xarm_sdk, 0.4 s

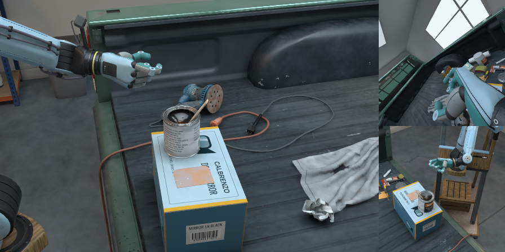R 670 -228 510, 86 -49 -13, -50 -87 0, 32, tips 15 15 108, 16 79 109, 6 44 74, -10 40 66, -21 39 59. Camera -123 -778 982, 71 41 -57, 50 -87 1
arm.set_servo_cartesian([669.7, -228.2, 509.7, -179.0, -82.5, -30.7])
arm.set_gripper_position(282)
arm.move_thumb(15.5, 14.5, 108.4)
arm.move_index(15.9, 79.2, 108.6)
arm.move_middle(6.3, 43.5, 73.8)
arm.move_ring(-9.8, 40.0, 66.0)
arm.move_little(-20.9, 39.4, 59.4)

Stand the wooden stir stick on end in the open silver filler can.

finish()
